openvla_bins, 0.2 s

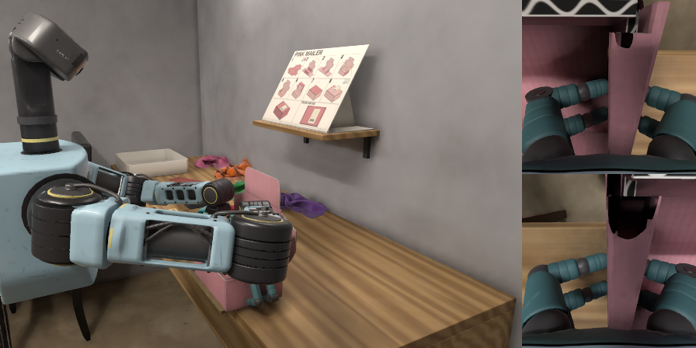R -13 306 963, 0 97 23, -48 -21 85, 5, tips 19 -7 108, 19 14 108, -19 14 108, -19 -7 108. L -113 263 1142, 0 97 23, -47 -20 86, 5, tips 19 15 108, 19 -6 108, -19 -6 108, -19 14 109. Base. Camera 528, 0 -97 -24

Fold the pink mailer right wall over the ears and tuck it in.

127 127 127 128 128 128 0 128 128 128 128 128 128 128 128 128 128 128 128 127 127 127 128 128 128 0 128 128 128 128 128 128 128 128 128 128 128 128 139 128 128
